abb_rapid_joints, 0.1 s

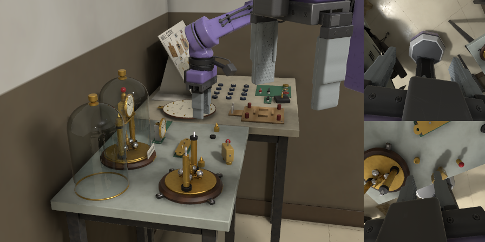R joints 95 108 73 126 -70 -96 102, 329 -455 154, 1 0 -100, -81 -59 0, 33. L joints 142 19 46 82 -8 -99 69, 531 125 414, 0 0 -100, 0 -100 0, 94. Torso joints 820. Base. Camera 836 473 551, -40 -84 -37, -90 44 -2
T_ROB_R: MoveAbsJ [94.9,108.4,72.7,125.9,-69.8,-96.3,101.8], vmax, fine, tool0;
T_ROB_R: g_MoveTo 32.7;
T_ROB_L: MoveAbsJ [142.0,19.2,45.9,81.6,-8.5,-99.1,69.4], vmax, fine, tool0;
T_ROB_L: g_MoveTo 94.0;
Set_torso [820.1];
Set_base [0.0,0.0,0.0];

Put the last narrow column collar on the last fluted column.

T_ROB_R: MoveAbsJ [94.5,118.7,69.5,123.4,-73.9,-92.4,88.1], vmax, fine, tool0;
Set_base [0.1,0.0,0.0];
